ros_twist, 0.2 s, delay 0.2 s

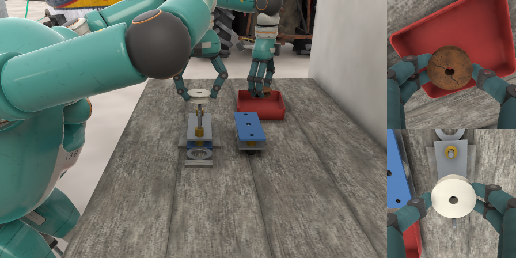R 452 2 118, 0 0 -100, -100 -2 0, 44, tips 0 -31 145, 12 31 146, -12 31 146. L 623 180 67, 0 -1 -100, 52 86 -1, 43, tips 0 30 145, 12 -30 146, -12 -30 146. Base. Camera 476 -784 385, -5 91 -42, 100 4 -2

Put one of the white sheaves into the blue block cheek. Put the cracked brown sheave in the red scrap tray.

right_twist: {linear: {x: 0.005, y: 0.021, z: -0.007}, angular: {x: 0.00, y: 0.00, z: 0.00}}
right_gripper: {position: 0.030}
right_thumb: {thumb_x: 0.000, thumb_y: 0.000, thumb_z: 0.000}
right_index: {index_x: 0.000, index_y: 0.000, index_z: 0.000}
right_middle: {middle_x: 0.000, middle_y: 0.000, middle_z: 0.000}
left_twist: {linear: {x: 0.000, y: 0.000, z: 0.000}, angular: {x: 0.00, y: 0.00, z: 0.00}}
left_gripper: {position: 0.028}
left_thumb: {thumb_x: 0.000, thumb_y: 0.000, thumb_z: 0.000}
left_index: {index_x: 0.000, index_y: 0.000, index_z: 0.000}
left_middle: {middle_x: 0.000, middle_y: 0.000, middle_z: 0.000}
cmd_vel: {linear: {x: 0.000, y: 0.000}, angular: {z: 0.00}}
